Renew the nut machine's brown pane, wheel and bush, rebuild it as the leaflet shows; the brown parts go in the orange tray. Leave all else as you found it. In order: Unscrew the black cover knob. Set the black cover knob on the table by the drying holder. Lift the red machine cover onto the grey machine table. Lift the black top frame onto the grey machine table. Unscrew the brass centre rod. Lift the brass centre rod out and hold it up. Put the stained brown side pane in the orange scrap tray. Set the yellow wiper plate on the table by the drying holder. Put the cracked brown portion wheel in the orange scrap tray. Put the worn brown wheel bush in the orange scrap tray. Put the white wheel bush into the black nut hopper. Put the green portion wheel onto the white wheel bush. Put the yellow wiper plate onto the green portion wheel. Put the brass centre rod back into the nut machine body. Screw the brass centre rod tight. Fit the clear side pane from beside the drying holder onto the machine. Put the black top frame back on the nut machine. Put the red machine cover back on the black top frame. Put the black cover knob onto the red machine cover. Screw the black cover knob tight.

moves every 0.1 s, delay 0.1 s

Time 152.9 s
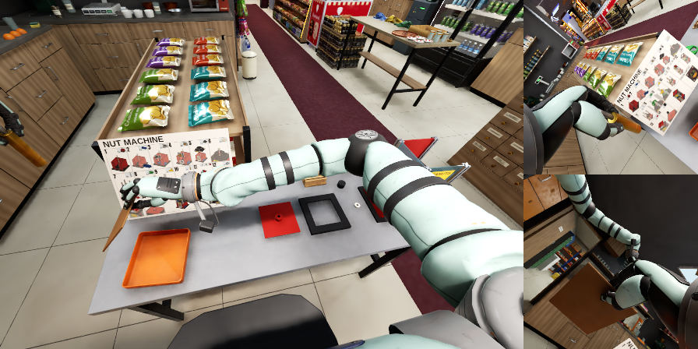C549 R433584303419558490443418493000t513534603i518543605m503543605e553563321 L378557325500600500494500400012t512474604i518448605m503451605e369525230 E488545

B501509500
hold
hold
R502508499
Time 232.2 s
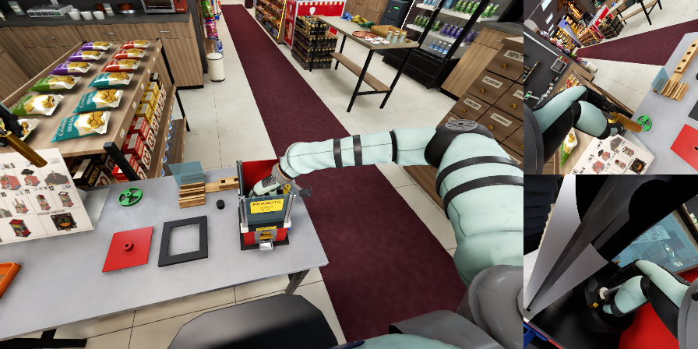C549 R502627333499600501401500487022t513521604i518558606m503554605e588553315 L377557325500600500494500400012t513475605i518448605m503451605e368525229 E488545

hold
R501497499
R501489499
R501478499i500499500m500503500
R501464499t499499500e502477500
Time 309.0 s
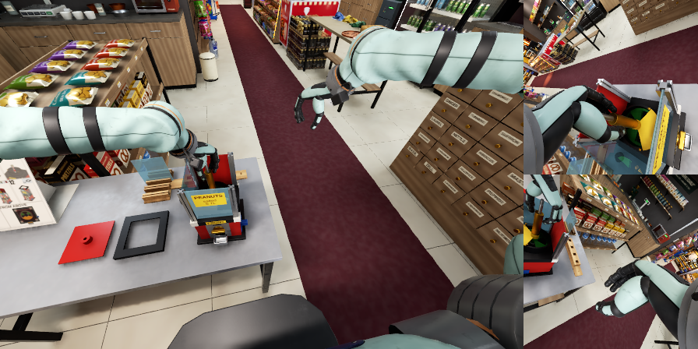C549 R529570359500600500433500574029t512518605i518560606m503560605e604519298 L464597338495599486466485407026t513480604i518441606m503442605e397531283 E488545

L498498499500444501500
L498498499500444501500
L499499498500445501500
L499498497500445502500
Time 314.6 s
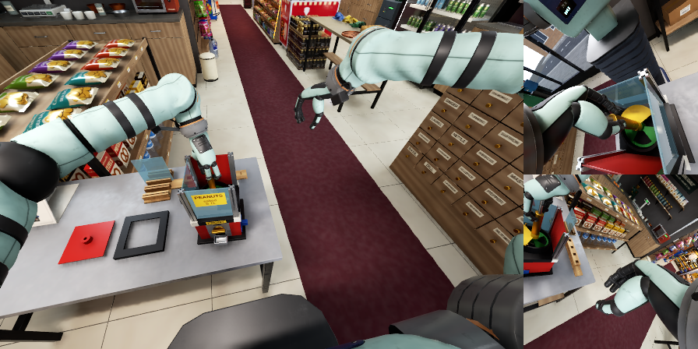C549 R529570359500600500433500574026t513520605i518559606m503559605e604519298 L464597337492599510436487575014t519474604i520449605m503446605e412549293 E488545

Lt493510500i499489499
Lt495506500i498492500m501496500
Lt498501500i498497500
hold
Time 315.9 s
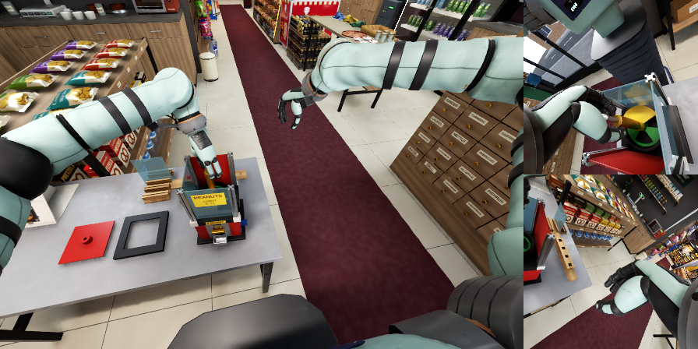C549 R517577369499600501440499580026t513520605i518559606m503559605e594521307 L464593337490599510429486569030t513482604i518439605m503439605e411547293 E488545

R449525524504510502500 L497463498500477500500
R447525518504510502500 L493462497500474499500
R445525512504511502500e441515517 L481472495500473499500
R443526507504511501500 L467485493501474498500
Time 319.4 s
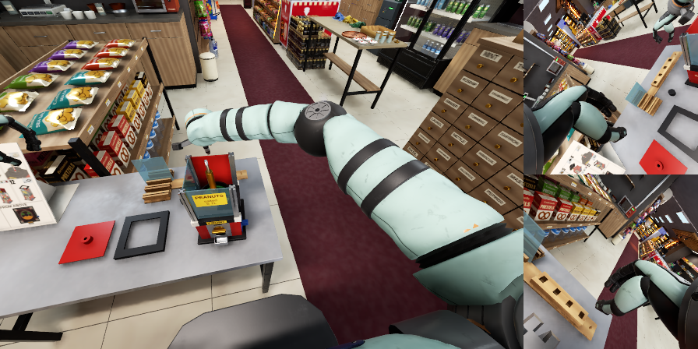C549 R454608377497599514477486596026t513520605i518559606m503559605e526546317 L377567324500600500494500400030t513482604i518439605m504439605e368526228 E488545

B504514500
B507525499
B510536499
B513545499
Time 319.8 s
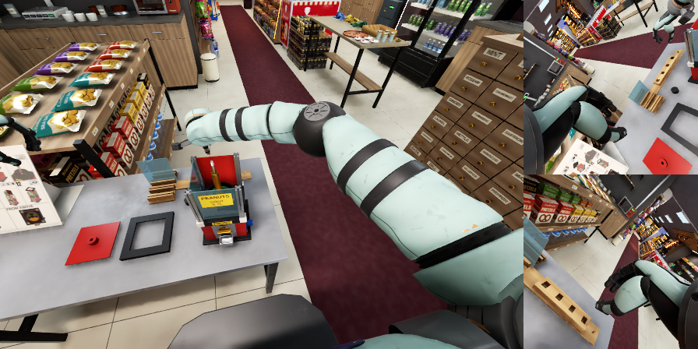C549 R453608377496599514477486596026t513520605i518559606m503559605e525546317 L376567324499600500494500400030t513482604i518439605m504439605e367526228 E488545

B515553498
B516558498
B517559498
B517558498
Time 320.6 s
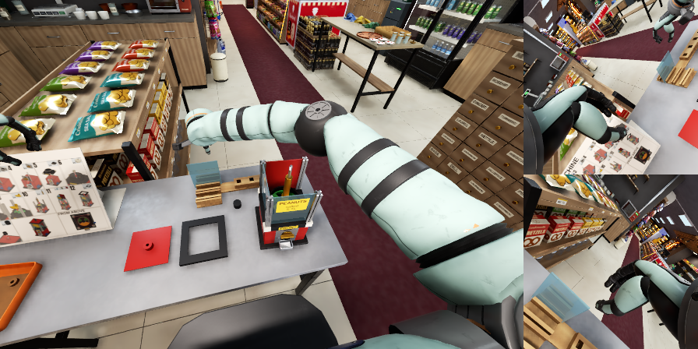C549 R454608377497599514477486596026t513520605i518559606m503559605e530546317 L377568324500600500494500400030t513482604i518439605m504439605e372526227 E488545

B507522499
B503510500
hold
hold
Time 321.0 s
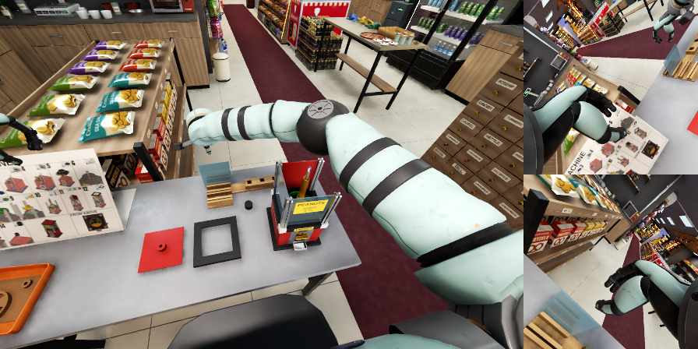C549 R455608377497599513477486596026t513520605i518559606m503559605e529545317 L378568324500600500494500400030t513482604i518439605m504439605e370526227 E488545

hold
hold
hold
hold
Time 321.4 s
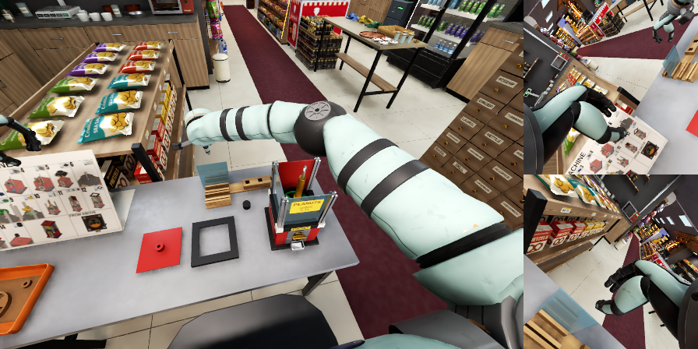C549 R453608377497599514477486596026t513520605i518559606m503559605e525546317 L376567324500600500494500400030t513482604i518439605m504439605e367526228 E488545

hold
hold
hold
R503504498
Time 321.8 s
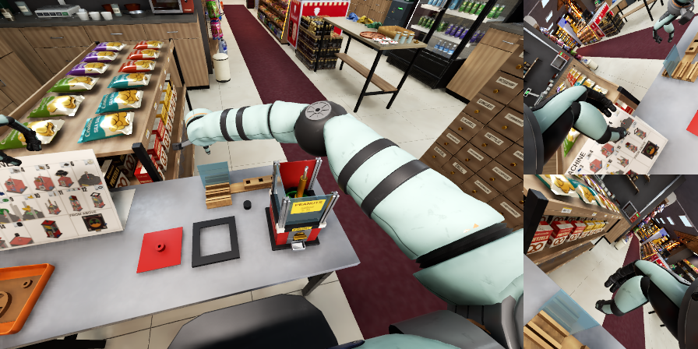C549 R454608377497599514477486596026t513520605i518559606m503559605e526546317 L377567324500600500494500400030t513482604i518439605m504439605e368526228 E488545

R502511498
R502517499
R503520499
R503518498
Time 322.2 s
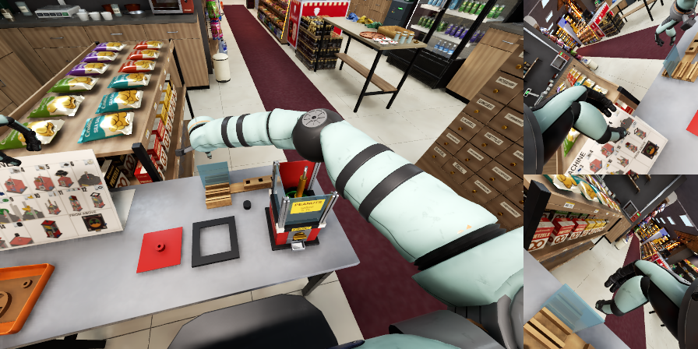C549 R454615377497599513477486596026t513520605i518559606m503559605e526549317 L377568324500600500494500400030t513482604i518439605m504439605e368526228 E488545

R502513498
R502506499
hold
hold
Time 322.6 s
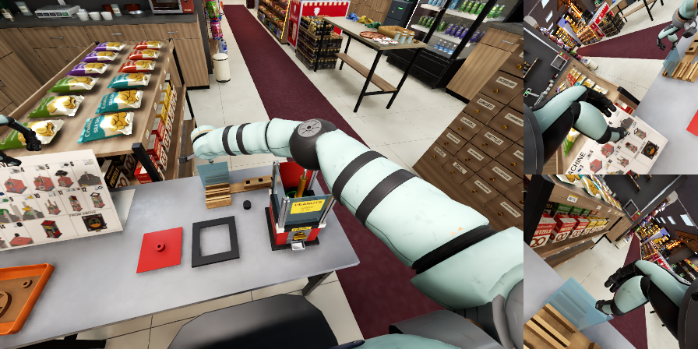C549 R455620377497599514477486596026t513520605i518559606m503559605e525553316 L377567324500600500494500400030t513482604i518439605m504439605e368526228 E488545

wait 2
R501507499500502500500
R500516500500503500500
R499521500
R500522499500501501500
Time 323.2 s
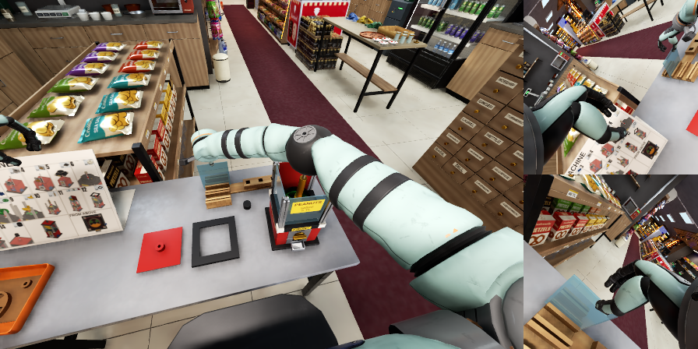C549 R454624377497599513479486597026t513520605i518559606m503559605e522557314 L377567324500600500494500400030t513482604i518439605m504439605e368526228 E488545

R501517498
R502512498
R502505499501500500500
hold
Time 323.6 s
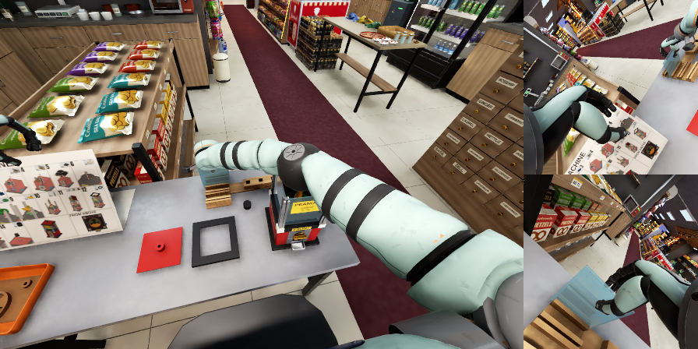C549 R454632377497599513480487597026t513520605i518559606m503559605e519564311 L377568324500600500494500400030t513482604i518439605m504439605e368526228 E488545

hold
hold
Rt500506500i500493500m500495500
R502498498
Rt500506500i500492500m500495500
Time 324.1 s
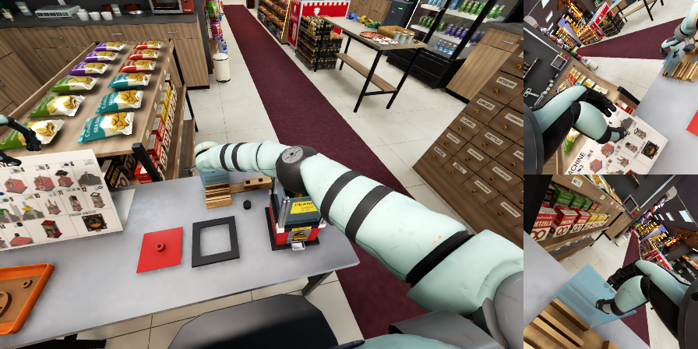C549 R454633377497599514480486597021t513523605i518556606m503557605e519564311 L377568324500600500494500400030t513482604i518439605m504439605e368526228 E488545

Rt500506500i500493500m500495500
Rt500505500i500493500m500495500
Rt500506500i500492500m500495500
Rt500506500i500493499m500495500
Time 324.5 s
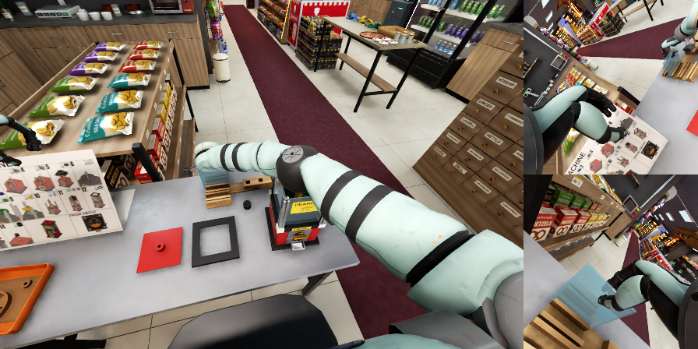C549 R454633377497599514480486597006t513530605i518547606m503550605e519564311 L377568324500600500494500400030t513482604i518439605m504439605e368526228 E488545

Rt500506500m500494500
R502496498t500501499i500498499m500494500
R502491498t500511496i499492497m500497498
R502485498500499500500t503529485i498481490m501493495
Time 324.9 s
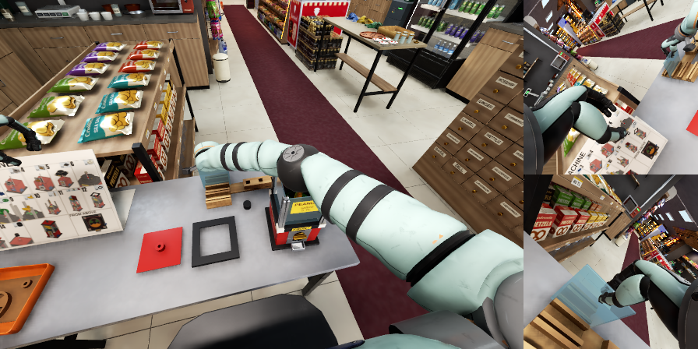C549 R454632377497599514480486597000t513531606i518543606m503544606e519564311 L377568324500600500494500400030t513482604i518439605m504439605e368526228 E488545

R502478498t507544471i497473483m501489492e504484506
R502470498t508546465i496469479m501488492e504478508
R502464497t508544466m500487492e508475508
R506460493500495500500t508543467
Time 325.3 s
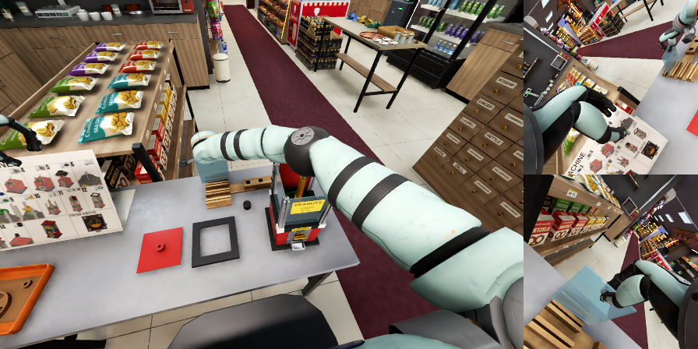C549 R454622377497599514479486597000t512535604i518543606m504544604e522556314 L377568324500600500494500400030t513482604i518439605m504439605e368526228 E488545

R510458487500486499500i496468478
R515457481501479499500
R518455476501475499500
R519453474500473499500e547464504
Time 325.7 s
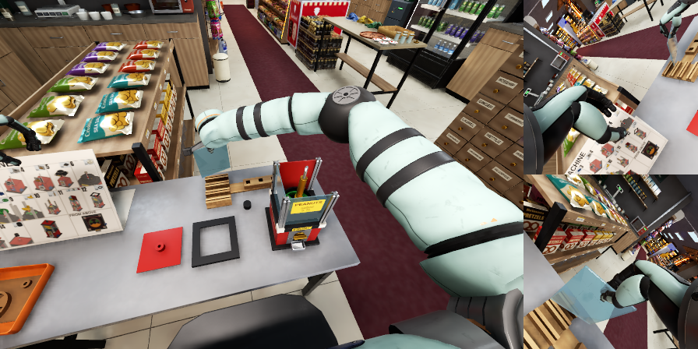C549 R459604371494599515457484589000t512535604i518542606m505544604e536541320 L377567324500600500494500400030t513482604i518439605m504439605e368526227 E488545

R519452473500472500500e543466500
R518453473500472500500e541470496 Le500501503
R518453474501472499500
R519452474501472499500
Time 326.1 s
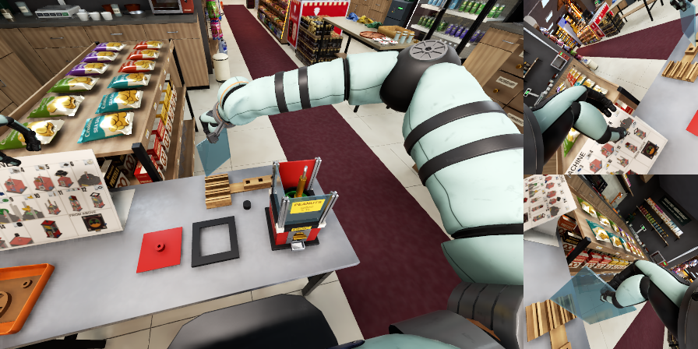C549 R466583359489599513425483563000t512534604i518542606m505545604e556526321 L376567324500600500494500400030t513482604i518439605m504439605e368526228 E488545

R519452474500472499500
R519453475500472499500
R518453475500472500500
R518455475500472500500
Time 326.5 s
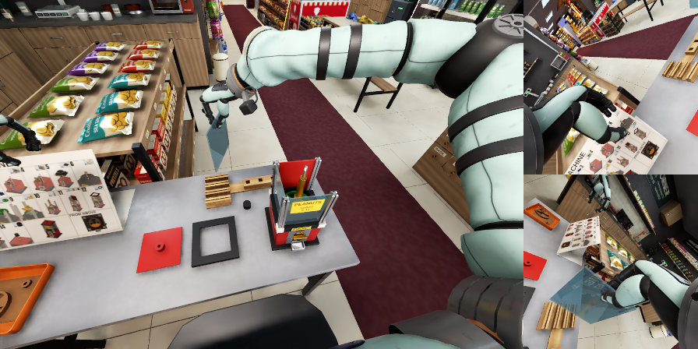C549 R473563348486598511405484527000t512535604i518542605m505545604e571519317 L376567324500600500494500400030t513482604i518439605m504439605e368526228 E488545

R517457476501474499500t510543467m500485491
R514464480501478499500
R510473486500484500500
R507483491499490500500m501486492
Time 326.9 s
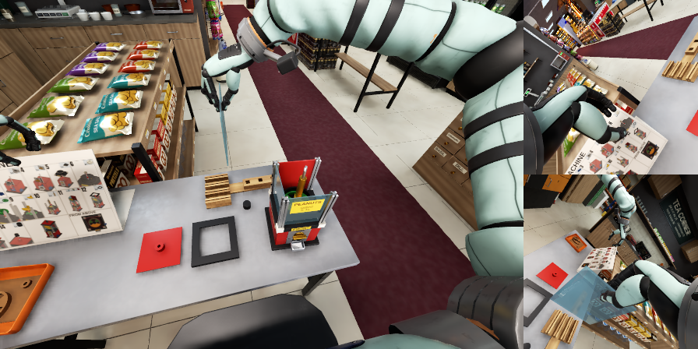C549 R480547339484598507402484492000t512534604i518542606m503545604e577519315 L376567324500600500494500400030t513482604i518439605m504439605e367526228 E488545

R504492496
hold
hold
hold
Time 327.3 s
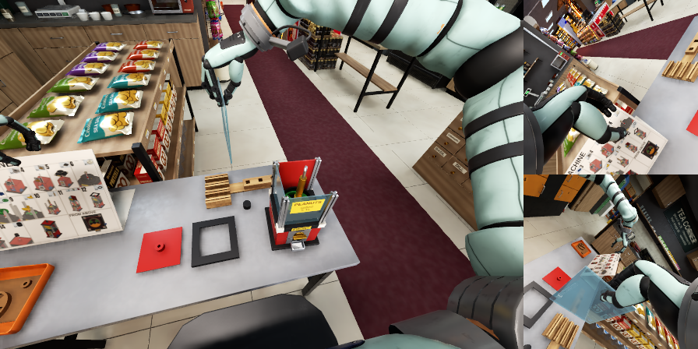C549 R481544337484599505402484486000t512534604i518542606m504545605e577519315 L376567324500600500494500400030t513482604i518439605m504439605e368526228 E488545

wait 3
B499497500
B497489500
B493477500
B490465500
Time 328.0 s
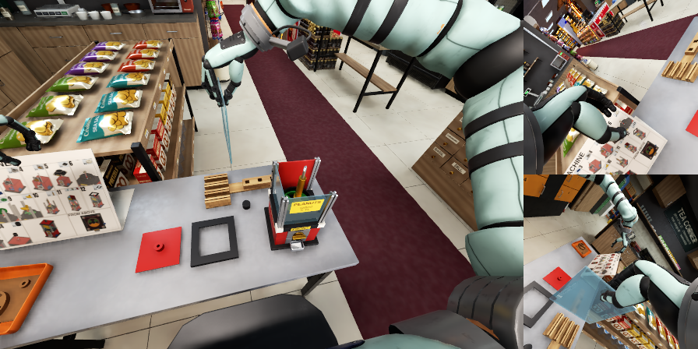C549 R481544337484599505402485486000t512534604i518542606m504545605e579519315 L377568324501600500494500400030t513482604i518439605m504439605e369526227 E488545

B487455501
B485448501
B483443500
B482441500
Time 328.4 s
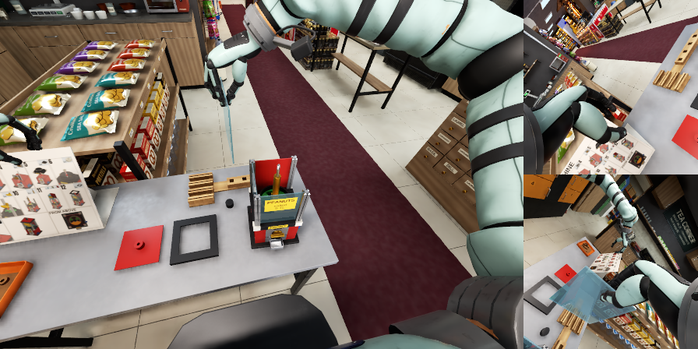C549 R482544337483598505402484486000t512534604i518542606m504545605e579520315 L378567324500600500494500400030t513482604i518439605m504439605e368526228 E488545

B483442500
B484446500
B486452501
B488460500
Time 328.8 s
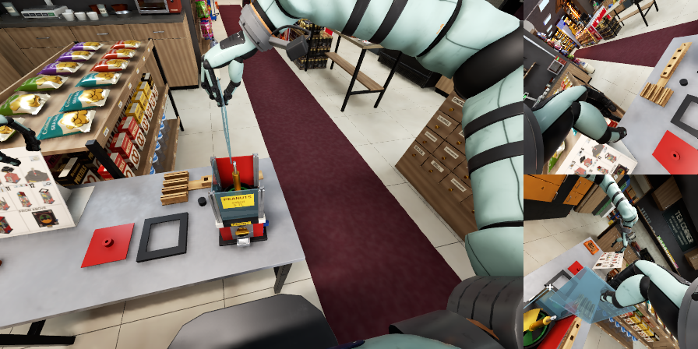C549 R480544337483598505402484486000t512534604i518542606m504545605e576519315 L376567324500600500494500400030t513482604i518439605m504439605e367526228 E488545

B491470500
B495482500
hold
hold
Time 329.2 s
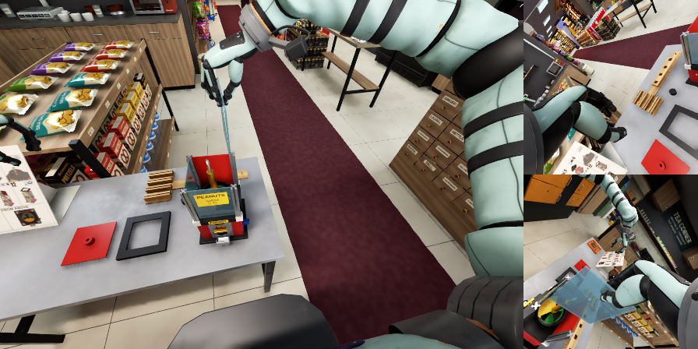C549 R480544338483598505402484486000t512534604i518542605m504545605e574520316 L376567324499600500494500400030t513482604i518439605m504439605e365526228 E488545

hold
hold
hold
hold
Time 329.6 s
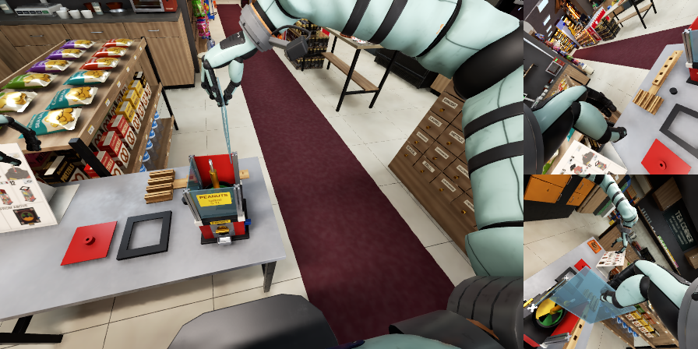C549 R481544337484599505402485486000t512534604i518542606m504545605e578519315 L377568324501600500494500400030t513482604i518439605m504439605e369526227 E488545

hold
hold
hold
R500507499t511543467
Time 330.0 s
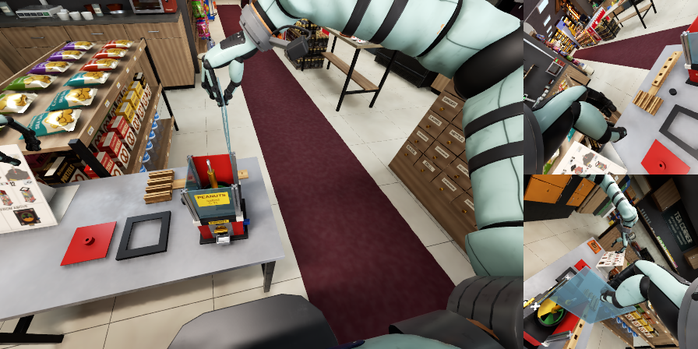C549 R480544337483598505402484486000t512534604i518542605m504545605e576519315 L376567324500600500494500400030t513482604i518439605m504439605e367526228 E488545

R502517499
R504525500
R504529501 L503497499
R502526500
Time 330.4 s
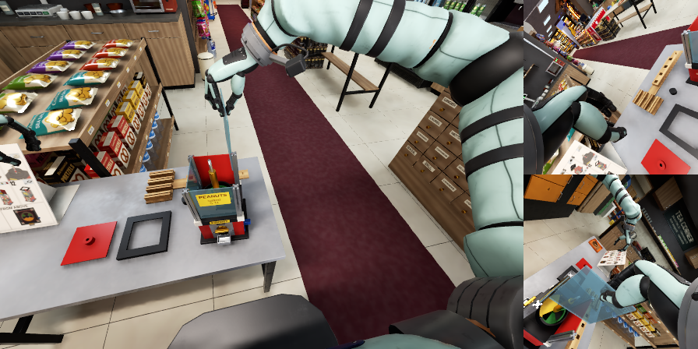C549 R481551338484599505402484486000t513534604i518542606m504545605e578523316 L376567324500600500494500400030t513482604i518439605m504439605e368526228 E488545

R501520499
R501510499
hold
R501499498
